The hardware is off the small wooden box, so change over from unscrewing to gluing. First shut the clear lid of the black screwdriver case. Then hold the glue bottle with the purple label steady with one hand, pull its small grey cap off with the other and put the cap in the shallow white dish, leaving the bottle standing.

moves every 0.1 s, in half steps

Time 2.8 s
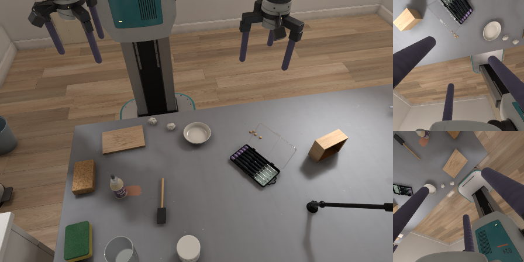C550 R428604407500600500401500483116e345534461 L548614410500600500401500483116e574554505

R498498501 L498498501500500500485
L506512499500496500500
L521532494500492500460
L537554488500488500500
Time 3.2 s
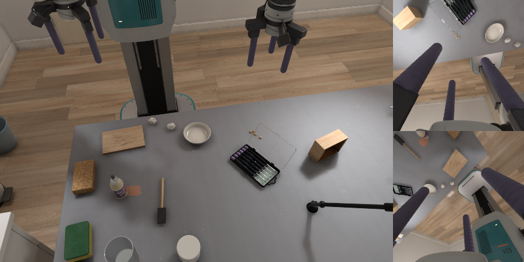C550 R428604407500600500401500483116e345534461 L552619409500600500402500479076e574556505

L547568483500484500462e517534485
L554578482500482500500e518538482
L554580482499480498467e514536484
L552578483497480499500
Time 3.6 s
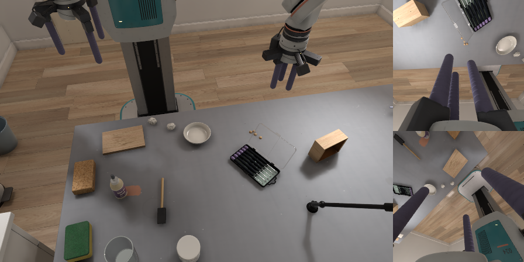C550 R428604407500600500401500483116e345533461 L564637404500600501406500465026e578563502

L550578484497480499480
R497498504 L547582483499482498500
L541586484499482498500e506536472
L532582488497482499500
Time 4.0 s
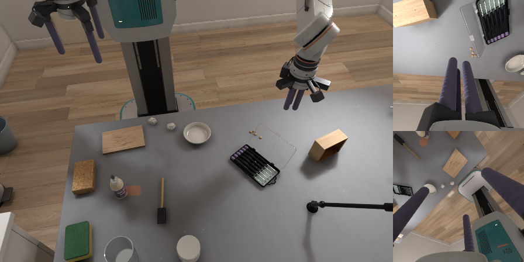C550 R428604407500600500401500483116e345533461 L574656401500600501412500452014e580570497

L521578494497484499500
L512566496497486499500
L504550498499490498500
L498530501500494500500
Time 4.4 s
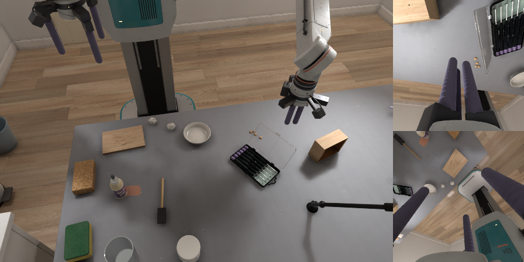C550 R428604407500600500401500483116e345533461 L577670400500600501417501444014e580575494

L496510502
hold
hold
hold
hold
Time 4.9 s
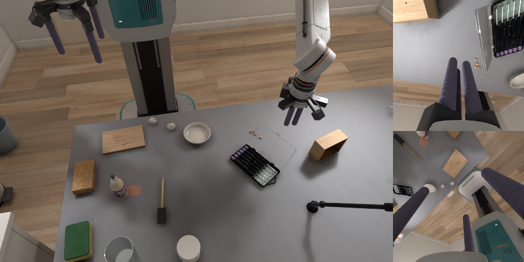C550 R428604407500600500401500483116e345533461 L577671400500600500418500443014e580575493

L496496502
L495494503
hold
hold
hold
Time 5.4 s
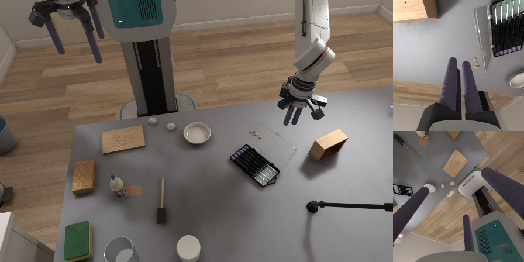C550 R428604407500600500401500483116e345533461 L576671400500600500417500443014e580575493

L495518498e499514489
L490538494e496518479
L486548489e492518470
L479544484e489516465
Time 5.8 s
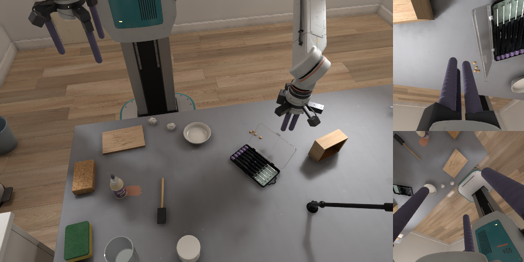C550 R428604407500600500401500483116e345534461 L575678398500600500417500444014e579578490

L469518478
L460484469
L455470464
L455472464
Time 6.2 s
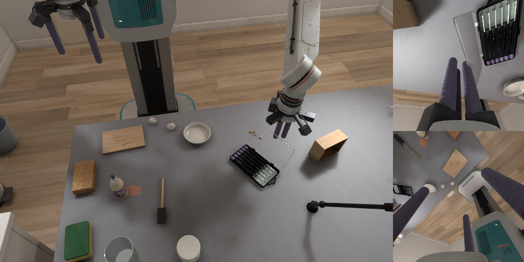C550 R428604407500600500401500483116e345533461 L567678391500600500417500444014e575577482

L455480464
L454486462e471500459
L452494462e470506457
L453502463e466508454
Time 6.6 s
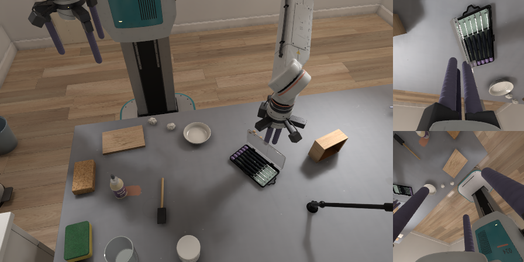C550 R428604407500600500401500483116e345533461 L557676383500600501418500443014e569575474

L454510462e466514454
L456520466
L460530469
L466536472
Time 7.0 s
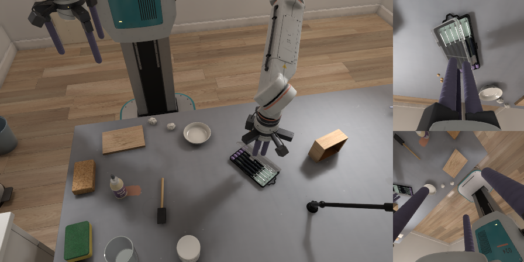C550 R428604407500600500401500483116e345533461 L548680374500600501417500444014e561578464

L474538479
L479536486
L487532491
L494530496
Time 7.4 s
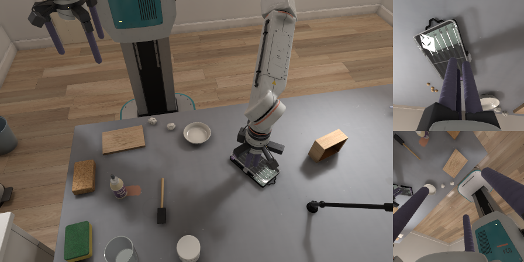C550 R428604407500600500401500483116e345534461 L543689370500600501417500444014e557583459

L497522499
L498516501e499520494
L498508501
hold
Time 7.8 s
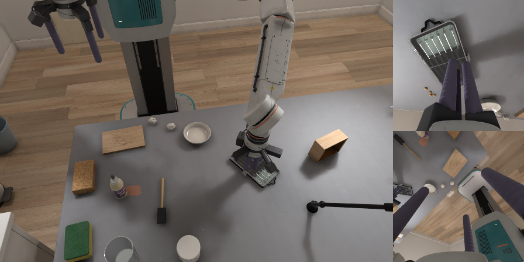C550 R428604407500600500401500483116e345533461 L543692370500600500418500443014e557585458

hold
hold
R503516479500502500489e503522470 L492482502500500500508
R507534456500506500471e508532449 L482454500498500501515
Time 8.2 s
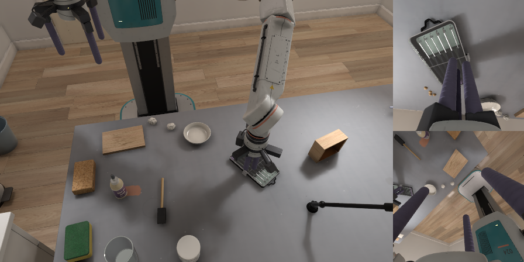C550 R428605405500600499401500484116e345535458 L542691370500600500418500443015e557585458

R509550437500508500500 L460426496493500508500
R513558427499510498460 L436414494488500517507
R513562424499510498482 L419422494486500521500e509474518
R513562420498510501481 L409438492487500522507e508490512
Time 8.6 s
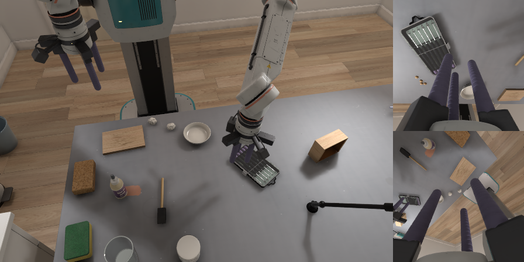C550 R431618389500600501400500491069e351542447 L529674368490599492418487444037e559576463

R514564417498510501500 L398456488487500522500e502496504
R514564417497510499481 L393468487485500523508e496500497
R513564418497510499500 L389478488485500523500e495506494
R512564420497510499495 L389482488485500523507e491510487
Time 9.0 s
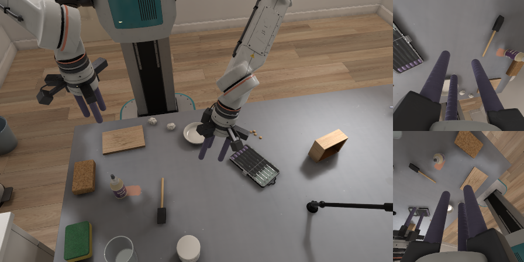C550 R434633370499600501400499499034e362551435 L506667365473594481422467446052e559575464

R514564421497510499500 L389486488485500523500e489514483
R513566424499510498500 L386488487485500523504e488518481
R512566434499510498500 L387490489485500523500e485520479
R509562446497510499500 L389488488483500524500e482520478
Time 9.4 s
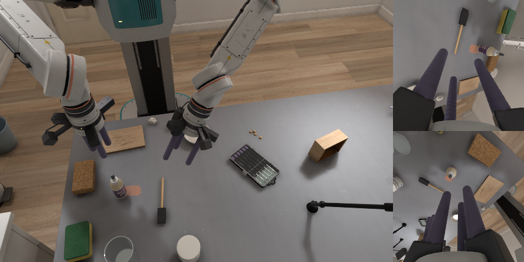C550 R437648353500600501400500507030e373563426 L481665362458586471429449451063e556576460

R506554468 L386490487483500524500e478524473
R504542485 L390494486484500521500e473530469
R499522494 L399502486486500521500
R498506501 L413510483487500518500
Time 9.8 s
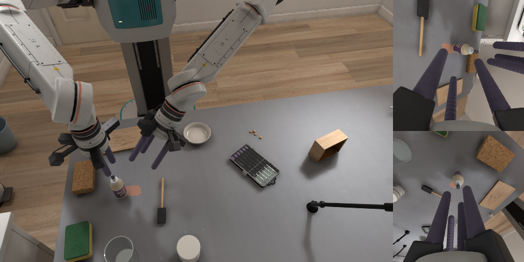C550 R438657348500600501400500509030e377570422 L457664358445574462439433458063e550581454

L436516483490500512500
L457522486
L480516492
R501498502
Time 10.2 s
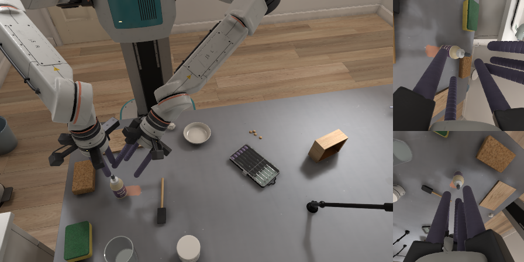C550 R438657348500600500400500509030e377569422 L447668355441570459443428461063e544584449

L501498502
hold
hold
hold
R499498503
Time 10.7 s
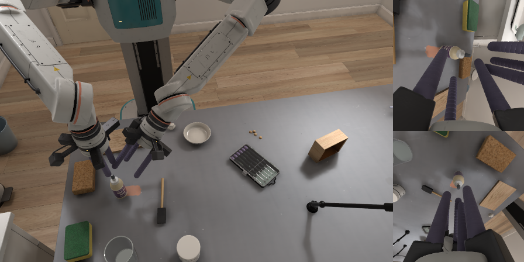C550 R438657348500600500400500509030e377570422 L447668355441569459443428461063e544584449

R498496505 L501500502
hold
hold
hold
R499510503 L492518497
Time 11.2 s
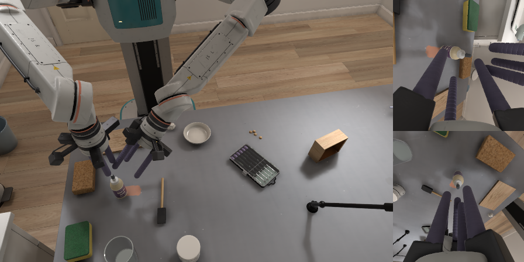C550 R438657349500600500400500509030e376569422 L447668354441569459443428461063e544584449

R499522503 L482540491
R498528501 L475554486
R498528501 L474554484e472558476
R499530503 L475548486e475554481
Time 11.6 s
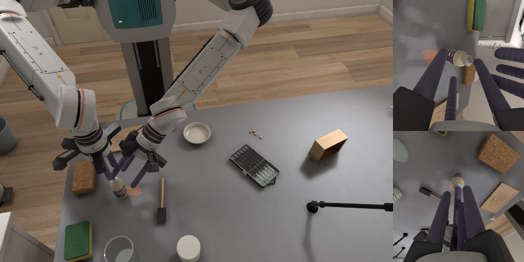C550 R438663348500600500400500509030e376572421 L442679351441570459443428461063e539593445

R502530504 L479540490e474542484
R502524504 L483526493e475530486
R499520503 L488514495500500500478
R499516503 L495506498
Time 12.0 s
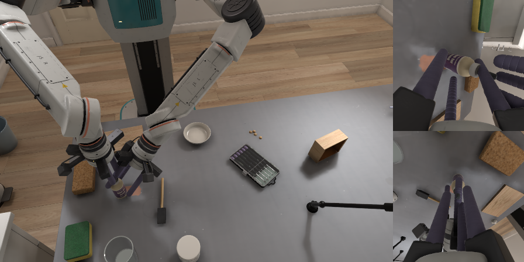C550 R438669349500600500400500509030e377575420 L438686349441570459443428460063e534598442

R499510503
hold
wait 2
L499498503500500500496
hold
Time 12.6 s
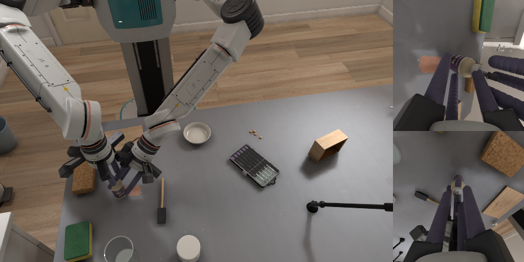C550 R438671349500600500400500509030e376576420 L438687349441570459443428460044e534599442

hold
R499498503500500500470
hold
hold
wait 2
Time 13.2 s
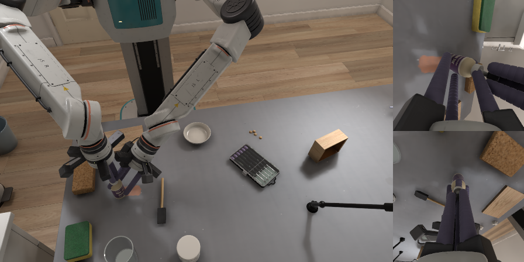C550 R438671349501600500400501509010e376576420 L438687349441570460442429460044e534599442

hold
R498496501 L503500501
R497494499 L503506501498498501500
R497488499 L503510501
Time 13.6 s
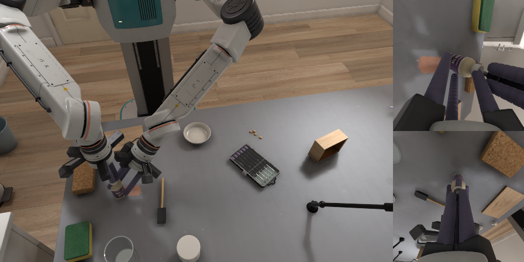C550 R438671348500600500400500508010e376576420 L438687348440569459443428461044e534599442

R497480499 L504512503
R498468501
R499466503 L503510505
R501464502 L503506505
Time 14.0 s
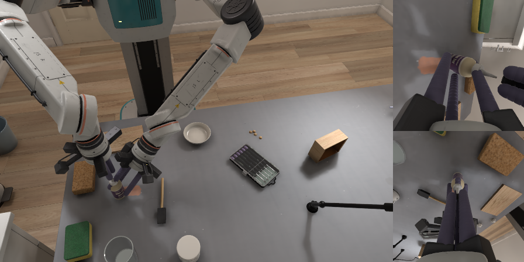C550 R438665348500600500400500509009e376574421 L438687348440569458444427461044e534600442

R501462502 L503502505
R501468502 L502498504
L500498504
hold
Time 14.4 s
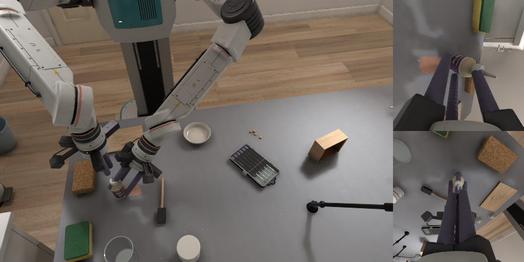C550 R438660348500600500400500509009e376571422 L438687348441569459443428460044e534599442

hold
L499498503
L499498503500500500519
hold
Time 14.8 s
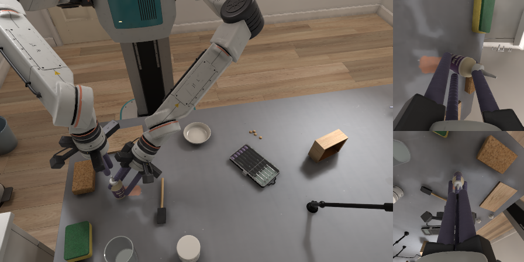C550 R438660348500600500400500509009e376571422 L438687348441569459443428460049e534598442

hold
hold
L509486509
L525468519
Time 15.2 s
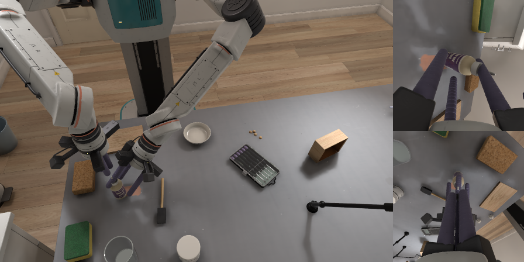C550 R438660348500600500400500509009e376571422 L440685350441569459443428460063e534597442

L542450530
L556436541
L568432547e572466547
L576440549
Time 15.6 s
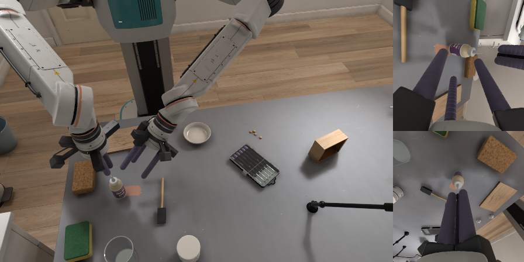C550 R438660348500600500400500509009e376571422 L453672358441569458443428461063e547586451

R511498513 L582454553
R531498531 L586466556
R553496552e522486504 L589472556e579510568
R567496567e530480507 L590476556
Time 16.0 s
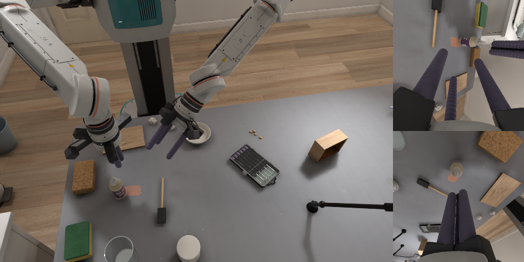C550 R446660356500600500400500509009e378569423 L472665370441569458443428461063e565582466

R576498576e532484506 L592478555
R579498577 L590478556
R579498577 L589478554
R576500576 L589478554
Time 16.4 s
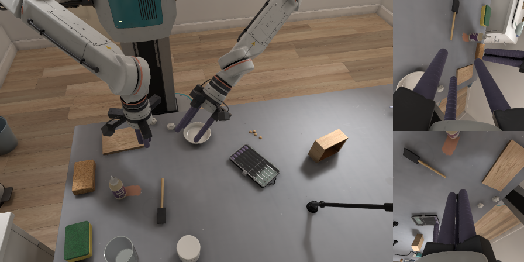C550 R464660373500600500400500509009e385564425 L493660382441569458443428461063e579585485

R576498576 L589478554e546530587
R576500576 L590478556e539534588
R576508576 L590478556e532532587
R574520572 L589476554
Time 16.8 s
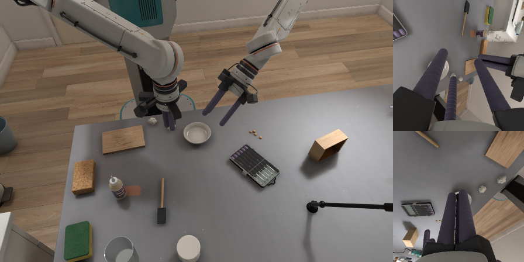C550 R482661390500600500400500509009e395563427 L513655394441569458443428461063e589592507

R568536569 L589476554
R563554563 L589478554
R554564554e561534501 L580480549
R541568542 L565484541
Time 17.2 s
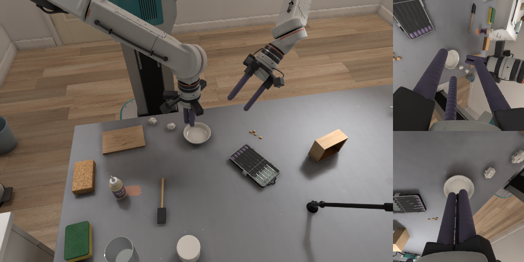C550 R496674403500600500400500509009e408568427 L531650405441569458443428461063e592599526

R529564530 L543488528
R517554521 L519494511
R508534512
hold
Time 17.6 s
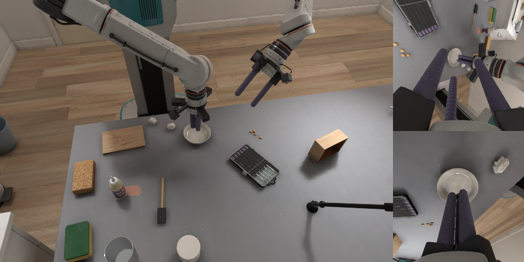C550 R499685407500600500400500509009e414575427 L535650407441569459443428461063e592602530

R498498501
hold
hold
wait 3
R496498500
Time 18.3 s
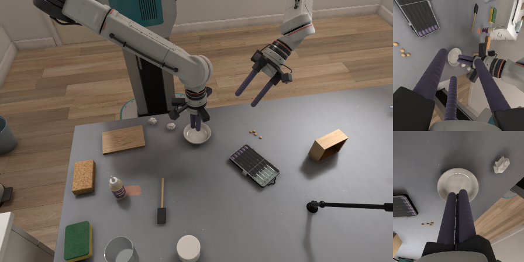C550 R499684407500600500400500509009e414575426 L536650407441569459443428460063e592602530

hold
L496496502
hold
R499502503
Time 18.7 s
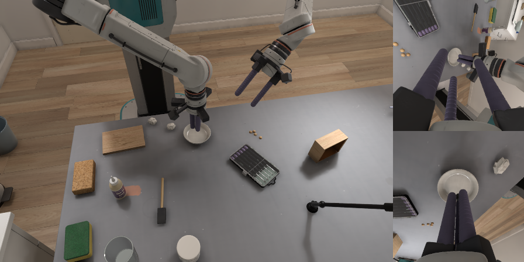C550 R499684407500600500400500509009e413575426 L535649407441569459443428460063e592602530

R498518501
R498536501
R498540501
R498532501
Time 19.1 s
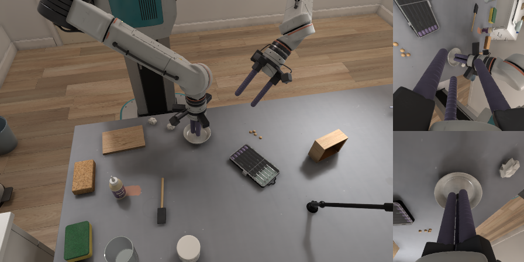C550 R499692406500600501400500509009e415579426 L535649407441569459443428460063e592602530

R498520501
R498510501498500501513
hold
hold
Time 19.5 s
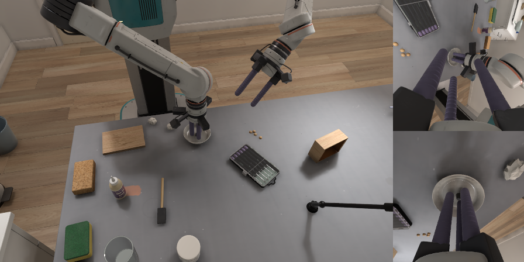C550 R499694406500600500400500509022e416581425 L535649407441569459443428460063e592602530

hold
hold
hold
R496474502
R497448504500500500511
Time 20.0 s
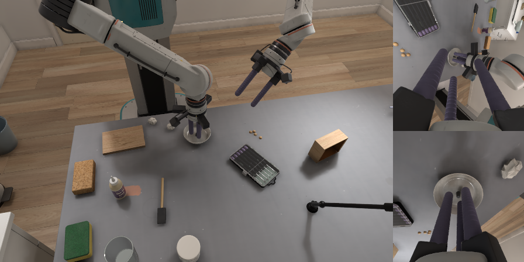C550 R499691406500600500400500509022e415580425 L535649407441569459443428460063e592602530

R495424507e489458510
R491412513500500500528e485446514
R491406518e481444516
R490412521500500500516e481450516
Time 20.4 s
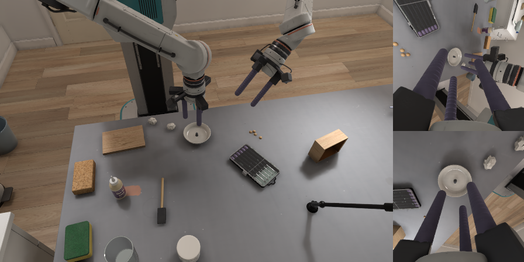C550 R498672409500600499400500509055e411568428 L535649407441569459443428460063e592602530

R490426521e482460513
R489444519e487472511
R492468511e496486506
Re503500501
